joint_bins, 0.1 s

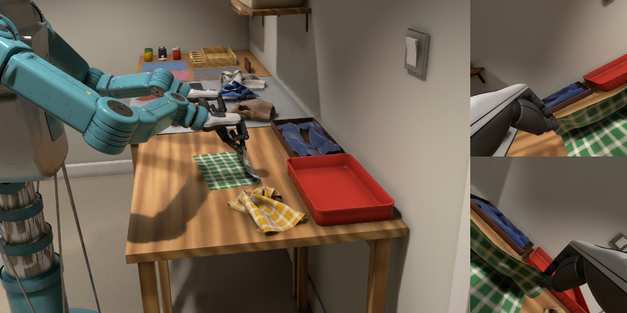R joints 60 26 -80 91 -4 -64 83, 611 -96 107, 43 0 -90, 90 -1 43, 0, tips 13 39 125, 17 50 125, 6 45 63. L joints 34 27 -43 97 -1 -49 62, 602 142 109, 41 -24 -88, -91 -10 -40, 0, tips 16 -40 125, 17 -51 125, 6 -45 63. Torso joints 343. Base. Camera 338 -1393 603, 18 91 -37, 98 -21 -3

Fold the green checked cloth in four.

127 130 123 133 118 126 137 1 128 128 128 128 128 128 128 128 128 121 127 130 133 117 128 133 0 128 128 128 128 128 128 128 128 128 128 128 128 128
